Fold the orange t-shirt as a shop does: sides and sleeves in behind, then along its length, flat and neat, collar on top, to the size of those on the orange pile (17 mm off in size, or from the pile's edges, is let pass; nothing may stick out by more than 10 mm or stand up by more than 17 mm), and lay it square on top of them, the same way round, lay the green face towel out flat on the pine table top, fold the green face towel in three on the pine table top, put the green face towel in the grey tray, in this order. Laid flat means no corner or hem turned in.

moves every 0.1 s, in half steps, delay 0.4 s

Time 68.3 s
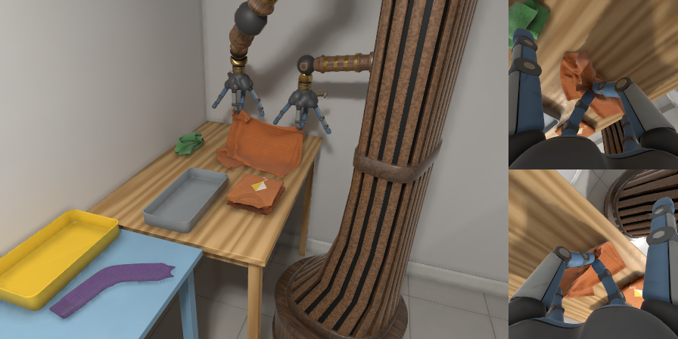C528 R558656646499600500458500409000t500490674i629500671m500508673r375500673e650560602 L486645672500600500534500594001t500511676i629500671m499491674r384500677e500534576

Re499540502 Le487536494
Re497540501 Le489536495
Re497540501 L501496498e488534497
Re496540503 Le488534497
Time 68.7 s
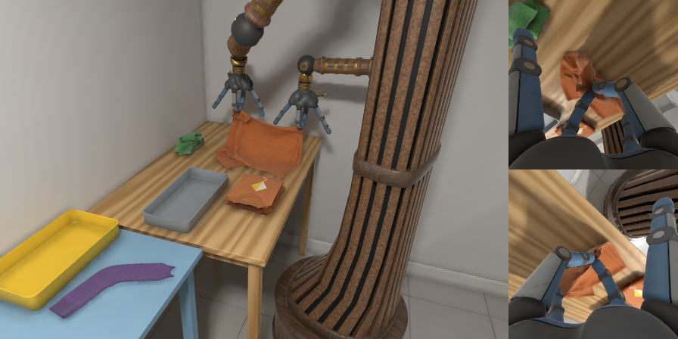C528 R558656646499600500458500409000t500490674i629500671m500508673r375500673e651567601 L486645672500600500534500594001t500511676i629500671m499491674r384500677e497542573

Re496542503 Le489534499
Re495542502 Le489534499
Re494542504 Le491534500
Re494542504 Le491532500
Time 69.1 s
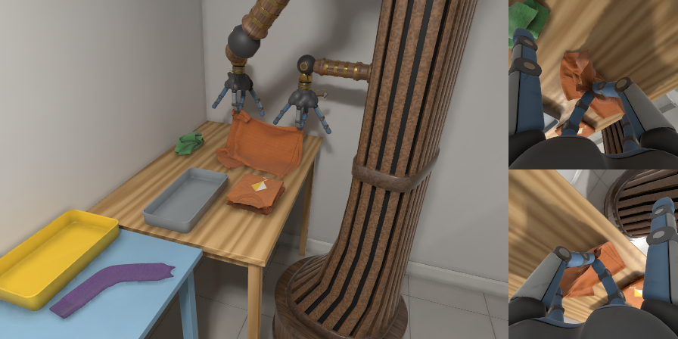C528 R558656646499600500458500409000t500490674i629500671m500508673r375500673e652576600 L486645672500600500534500594001t500511676i629500671m499491674r384500677e494551570

Re492542503 Le490532502
Re491542505 Le490532502
Re491542505 Le490532502
Re490542506 Le489530504
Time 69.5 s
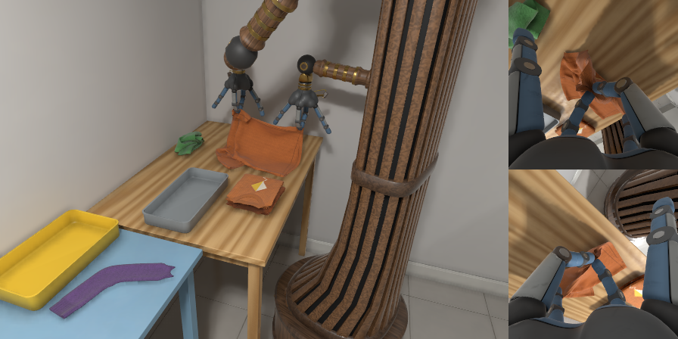C528 R558656646499600500458500409000t500490674i629500671m500508673r375500673e652585600 L486645672500600500534500594001t500511676i629500671m499491674r384500677e492559568

R501500498e488542506 Le489530504
Re488544506 L501500498e489530504
R501500498e488544507 Le489530504
Re488542507 Le491528505
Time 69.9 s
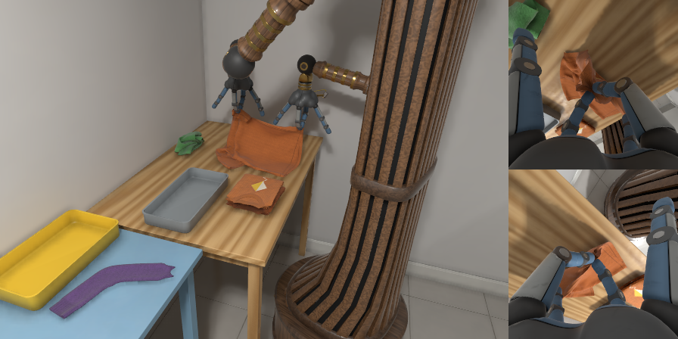C528 R558656646499600500458500409000t500490674i629500671m500508673r375500673e652594600 L486645672500600500534500594001t500511676i629500671m499491674r384500677e490567567

Re486534506 Le493522505
Re488528506 Le493516505
R501500498e488522506 Le495512506
Re491518505 Le497510505
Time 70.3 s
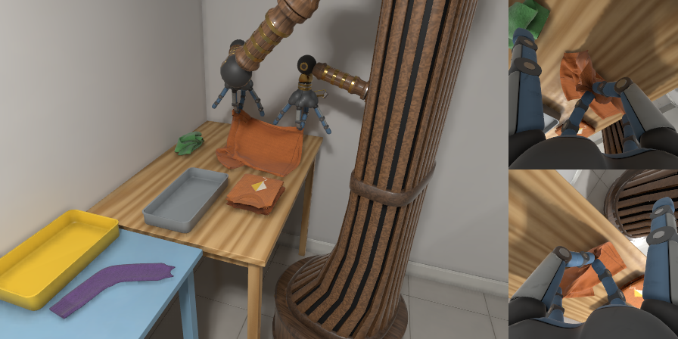C528 R558656646499600500458500409000t500490674i629500671m500508673r375500673e651603601 L486645672500600500534500594001t500511676i629500671m499491674r384500677e488575567

L501500498
Re494512504 Le497504505
hold
hold
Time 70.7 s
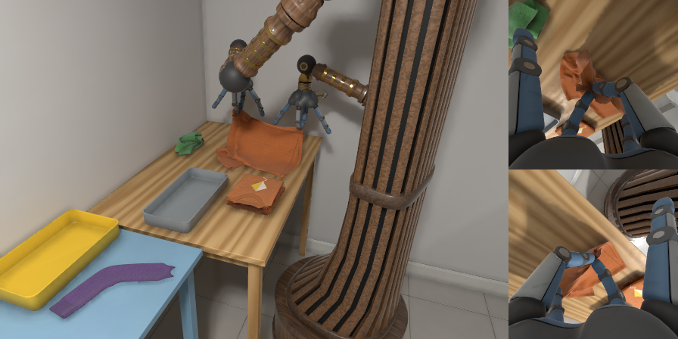C528 R558656646499600500458500409000t500490674i629500671m500508673r375500673e650610602 L486645672500600500534500594001t500511676i629500671m499491674r384500677e486580567

R501500498
hold
hold
hold
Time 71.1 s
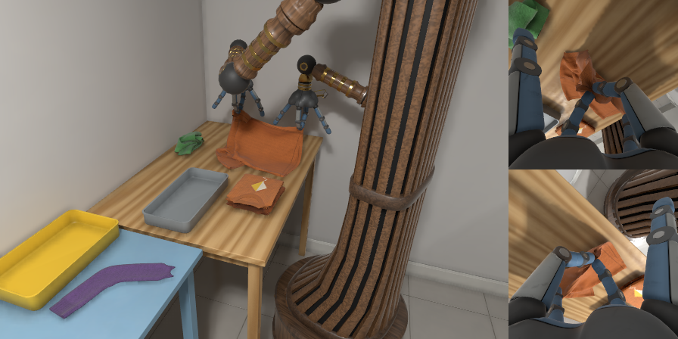C528 R558656646499600500458500409000t500490674i629500671m500508673r375500673e649612602 L486645672500600500534500594001t500511676i629500671m499491674r384500677e486581567

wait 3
R502504501 L503504504
R504508506 L505508509
R506512512 L507512512
R507514512 L506514516
R509514513 L507516519
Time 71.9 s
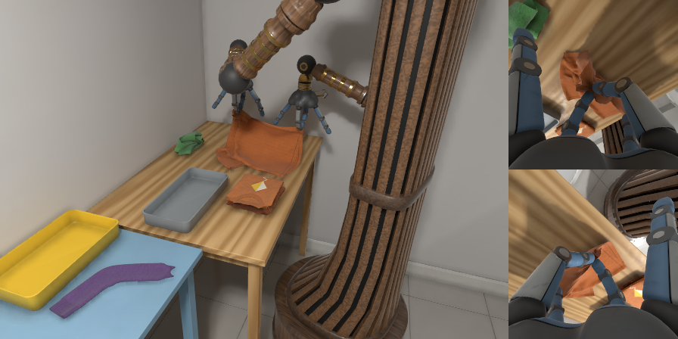C528 R558656646499600500458500409000t500490674i629500671m500508673r375500673e649612602 L486646672500600500534500594001t500511676i629500671m499491674r384500677e486581567

R508516515 L508518520
R507518517 L509520522
R509520518 L507520523
R508522520 L508520524
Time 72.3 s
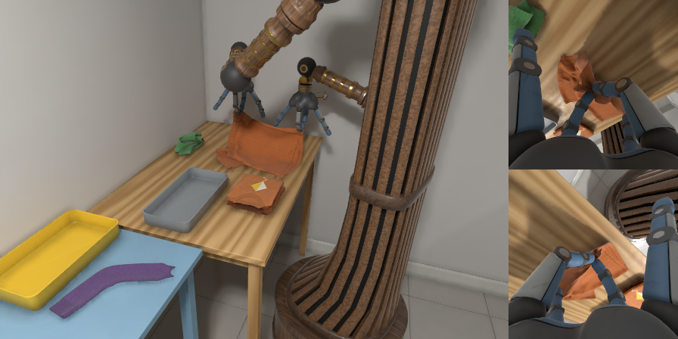C528 R559659649499600500458500409000t500490674i629500671m500508673r375500673e649612602 L487649675500600500534500594001t500511676i629500671m499491674r384500677e487580571

R508522520 L510522525
R508522520 L510524525
R508522520 L510524525
R508522520 L509524527
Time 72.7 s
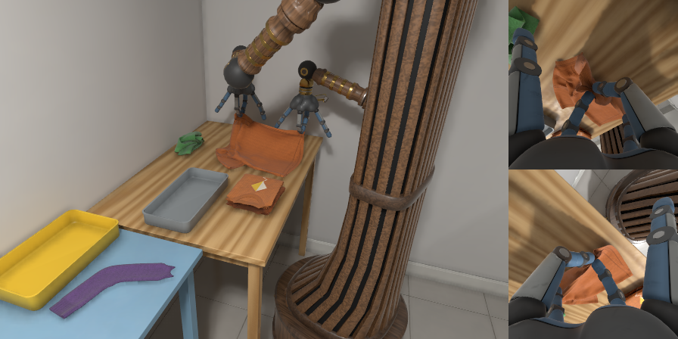C528 R560664653499600500458499409000t500490674i629500671m500508673r375500673e650612602 L488654681500600499534500594001t500511676i629500671m499491674r384500677e490578576

R510524520 L509524527
R508524520 L509524527
R509522518 L508522524
R507520517 L507520523
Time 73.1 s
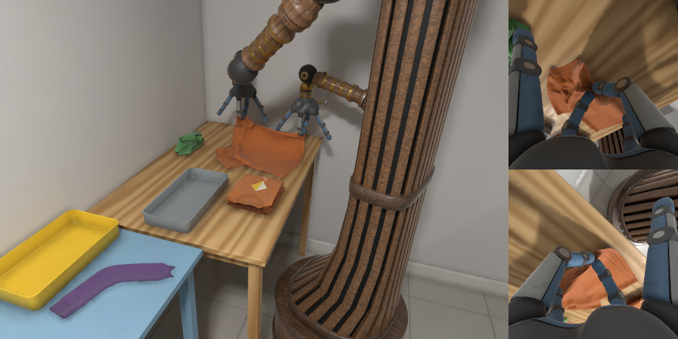C528 R562669658499600500458499409000t500490674i629500671m500508673r375500673e649612602 L490660687500600499534501594001t500511676i629500671m499491674r384500677e493576583

R507520517 L507522521
R506520516 L508520520
R506518514 L507518519
R506516512 L507516519
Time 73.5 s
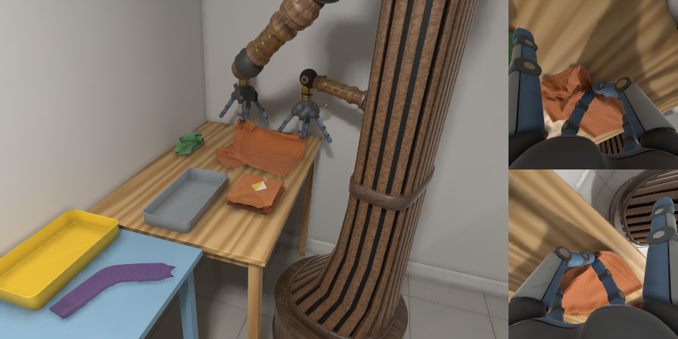C528 R564674663499600500458499409000t500490674i629500671m500508673r375500673e649612602 L492665694500600499534501594001t500511676i629500671m499491674r384500677e499572591

R504514511 L506514514
R505512509 L506510512
R504508506 L504510506
R504504502 L501502503
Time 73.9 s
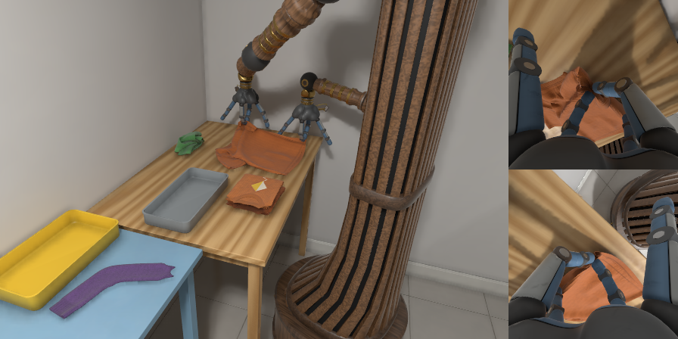C528 R565679667499600500458499409000t500490674i629500671m500508673r375500673e648612603 L494670699500600499534500594001t500511676i629500671m499491674r384500677e505568599

L501498498
hold
R499498497
hold
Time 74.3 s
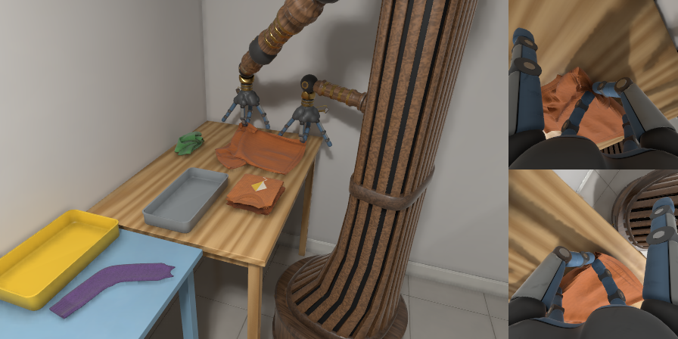C528 R566682669499600500458499409000t500490674i629500671m500508673r375500673e648612603 L495673702500600500534500594001t500511676i629500671m499491674r384500677e511564606

hold
L503496495
hold
L501496494
hold
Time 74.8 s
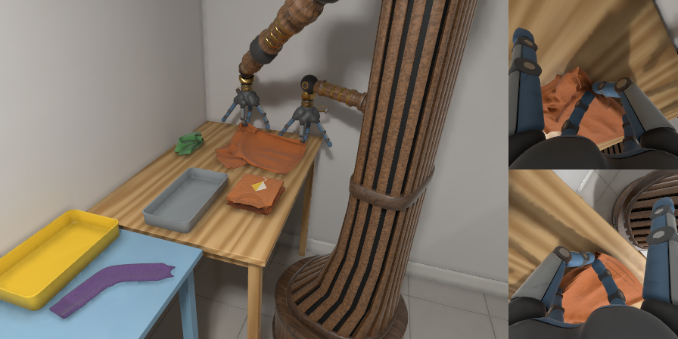C528 R566682669499600500458500409000t500490674i629500671m500508673r375500673e648612603 L494673702500600500534500594001t500511676i629500671m499491674r384500677e512563607

hold
hold
R501502498e495508502 L501500494e500498504
R501516498e495520502 L501514494e500512504
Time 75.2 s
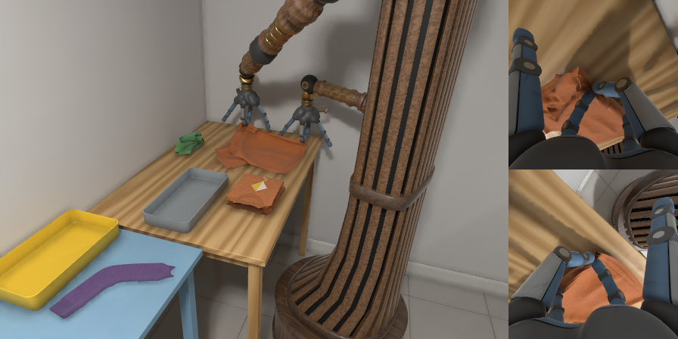C528 R566682669499600500458500409000t500490674i629500671m500508673r375500673e648612603 L495673702500600500534500594001t500511676i629500671m499491674r384500677e511564606

R499530497e494534504 L500528496e504526506
R499534497e494538504 L502532496e505532507
R501524498e495530502 L502524496e504524506
R501510498e496514503 Le504508506
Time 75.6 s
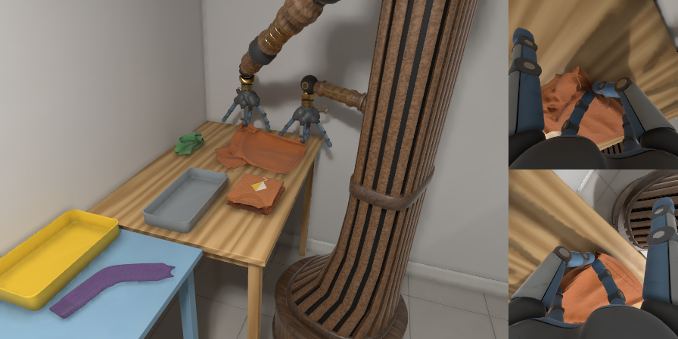C528 R566683669499600500458500409000t500490674i629500671m500508673r375500673e648613603 L495674702500600500534500594001t500511676i629500671m499491674r384500677e511564606

L500498496
hold
hold
hold
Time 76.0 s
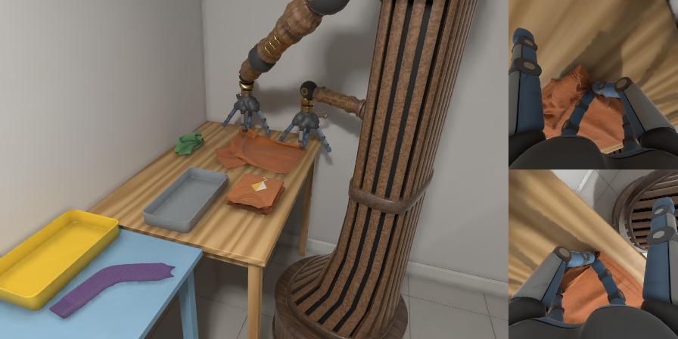C528 R566689669499600500458500409000t500490674i629500671m500508673r375500673e647620603 L495681702500600500534500594001t500511676i629500671m499491674r384500677e511571606

L502500496
R501498498 L501502498
R503496499 L501504498
R502496501 L502502496
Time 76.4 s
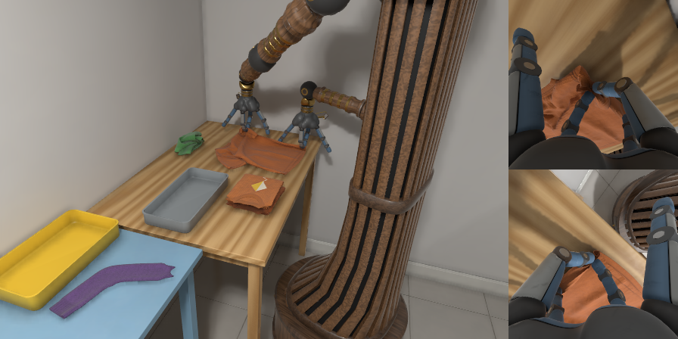C528 R566689669499600500458500409000t500490674i629500671m500508673r375500673e648620603 L495681702500600500534500594001t500511676i629500671m499491674r384500677e511571606

hold
R499498497 L497496492502498501500
R498496495 L496494485502496501500
R499496493 L495492478500494500500
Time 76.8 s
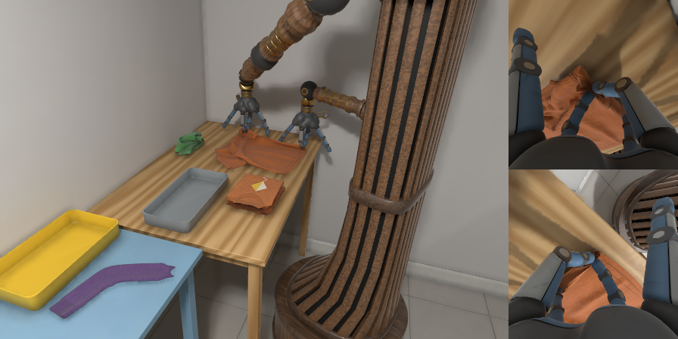C528 R566689670499600500458500409000t500490674i629500671m500508673r375500673e648620603 L495682702500600500534500594001t500511676i629500671m499491674r384500677e513569608

R499496493 L492490470500494500500
R499496493 L491488467500494500500
R499496493 L491490467500494500500
R499498493 L493492468500494500500
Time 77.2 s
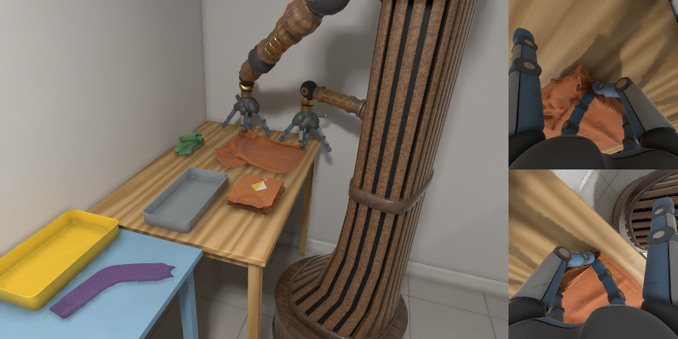C528 R566689670499600500458500409000t500490674i629500671m500508673r375500673e647620603 L494682701500600500532500595001t500511676i629500671m499491674r384500677e510572605

R499498493 L491498469498492499500
R499498493 L492504470498490499500
R497500492 L492508470500490500500
R496502489 L493510472500490500500
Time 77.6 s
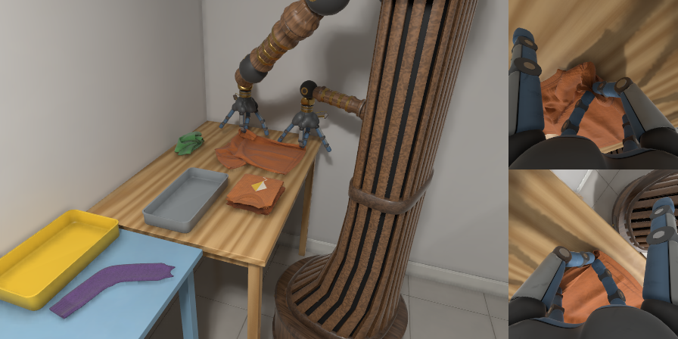C528 R566688668499600500458500409000t500490674i629500671m500508673r375500673e648620603 L492680695499600501527500596001t500511676i629500671m499491674r384500677e503578596

R498500490 L492512474500490500500
R498500490 L494512475500490500500
R497500492500502500500 L495512478500492500500
R497502492500504500500 L495512482500494500500
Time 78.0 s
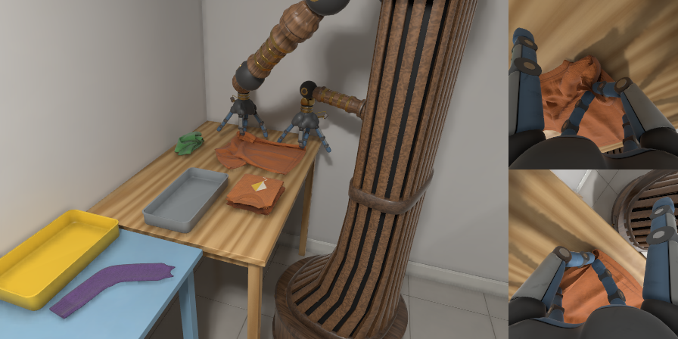C528 R565689667499600500458500409000t500490674i629500671m500508673r375500673e648620603 L490681689500600500520500598001t500511676i629500671m500491674r384500677e499583588

R499502493500504500500 L496512485500496500500
R501502494500504500500 L496512485500496500500
R500502496501504498500 L497510488500496500500
R498502495501504498500 L499510488
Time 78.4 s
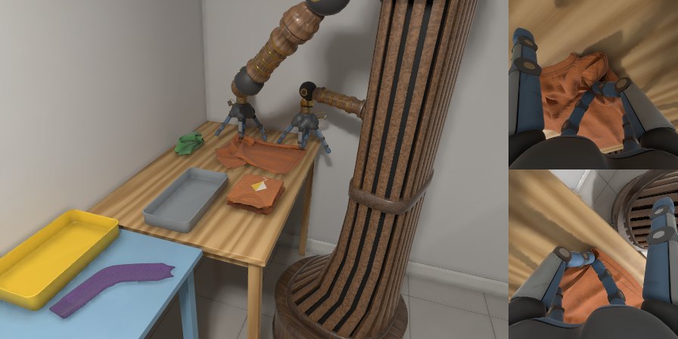C528 R565689666499600500457500410000t500490674i629500671m500508673r375500673e648620602 L489684684500600500513500599001t500511676i629500671m500491674r384500677e499587584

R498500495500504500500 L500508491500498500500
L499506493
R501500498 L500502496500498500500
hold
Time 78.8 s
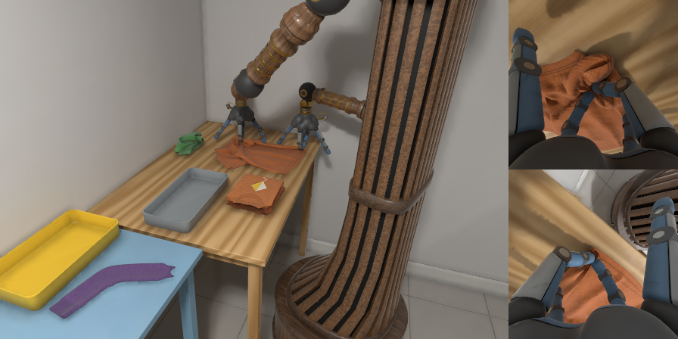C528 R565690665500600500454500411000t500490674i629500671m500508673r375500673e648619602 L488687682500600500510500599001t500511676i629500671m500491674r384500677e499589582

hold
hold
hold
hold
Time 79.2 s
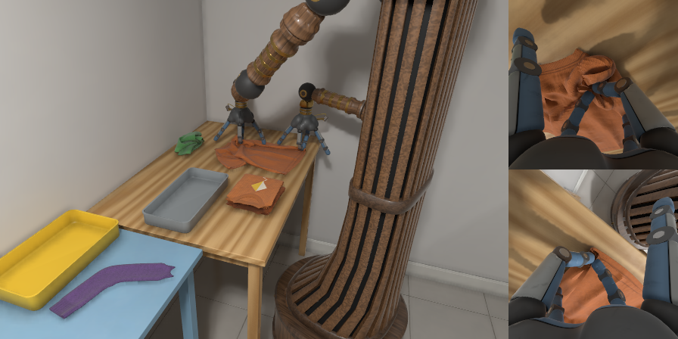C528 R565690665500600500453500412000t500490674i629500671m500508673r375500673e648620602 L488689681500600500509500600001t500511676i629500671m500491674r384500677e499589581

L501500498
L500500500
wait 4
R499500497
R499502497
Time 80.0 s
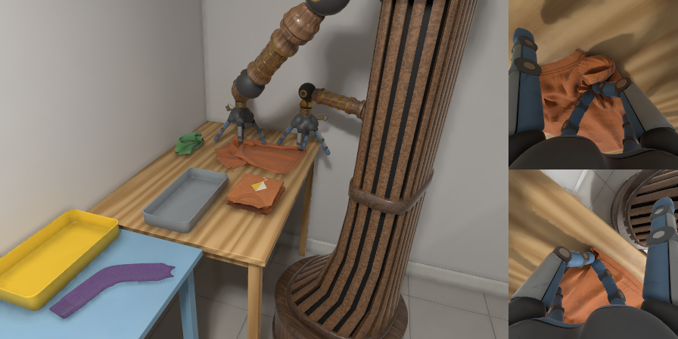C528 R565690665500600500453500412000t500490674i629500671m500508673r375500673e648620602 L488689681500600500509500600001t500511676i629500671m500491674r384500677e500589582

hold
R501500498
R501502498
hold
R502502496
hold
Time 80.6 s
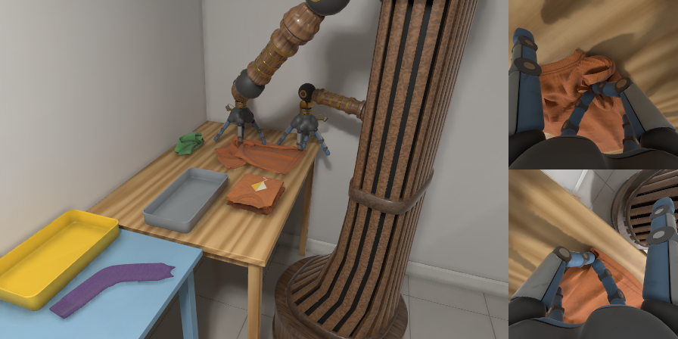C528 R564691665500600500453500412000t500490674i629500671m500508673r375500673e648620602 L488689681500600500509500600001t500511676i629500671m500491674r384500677e500589582

R499502497
R499502497
hold
R501500498
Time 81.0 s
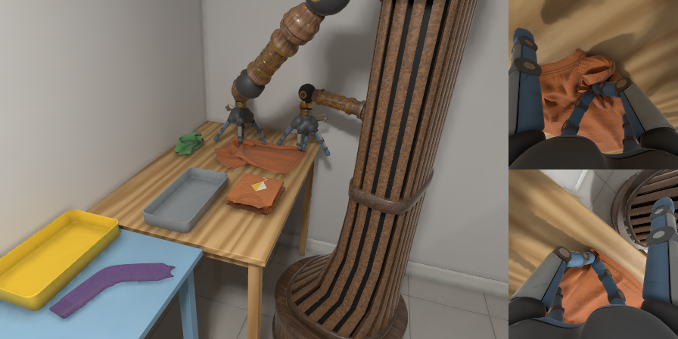C528 R564691665500600500453500412000t500490674i629500671m500508673r375500673e648620602 L488689681500600500509500600001t500511676i629500671m500491674r384500677e500589582

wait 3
L500500496
R500500496 L501500494
R499502493 L500498491t500495497m500507496
R499502493 L500496491t500495498m500506497
R498500495t500514491m500478484 L500498491t500496498i501500499m500505497r498500499
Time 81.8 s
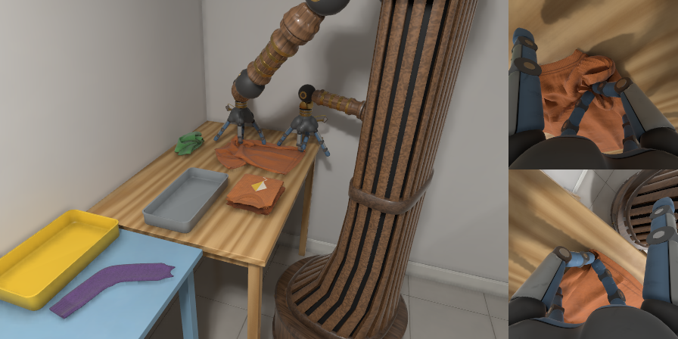C528 R564692665500600500453500412000t500490674i629500671m500508673r375500673e648620602 L488689681500600500509500600001t500511676i629500671m500491674r384500677e500589582

R498500495t500512492m500480486 L500500491t500501500i505500496m500499500r486500492
R498502495t500509494i499500500m500485490 L500502491t500508502i509500493m500491503r479500488
R498502495t500507496m500489493 L500502491t500509503i519500485m500489505r478500487
R498502495t500505497i502500499m500490494r498500499 L499500493t500510502m500488504r482500487
